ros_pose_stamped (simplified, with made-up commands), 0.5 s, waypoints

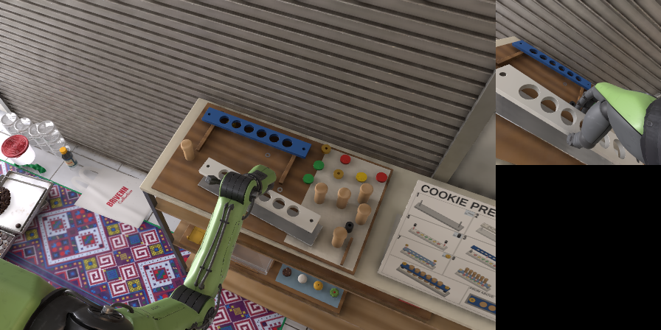R 601 -202 100, -1 1 -100, 99 -16 -1, 46, tips 15 16 124, 24 77 125, 6 77 125, -10 43 56. Base. Camera 60 -454 1210, 47 24 -85, 39 -92 -4
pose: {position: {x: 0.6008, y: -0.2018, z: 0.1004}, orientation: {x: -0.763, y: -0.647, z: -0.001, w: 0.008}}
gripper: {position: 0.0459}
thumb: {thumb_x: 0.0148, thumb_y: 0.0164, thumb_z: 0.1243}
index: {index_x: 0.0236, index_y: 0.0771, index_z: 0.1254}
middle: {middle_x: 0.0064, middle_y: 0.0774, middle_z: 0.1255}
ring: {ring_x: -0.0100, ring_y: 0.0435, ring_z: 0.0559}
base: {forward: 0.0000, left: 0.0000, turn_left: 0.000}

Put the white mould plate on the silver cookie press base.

pose: {position: {x: 0.6019, y: -0.2007, z: 0.0651}, orientation: {x: -0.762, y: -0.647, z: -0.004, w: 0.007}}
gripper: {position: 0.0310}
thumb: {thumb_x: 0.0188, thumb_y: 0.0484, thumb_z: 0.1153}
index: {index_x: 0.0217, index_y: 0.0607, index_z: 0.1215}
middle: {middle_x: 0.0055, middle_y: 0.0608, middle_z: 0.1203}
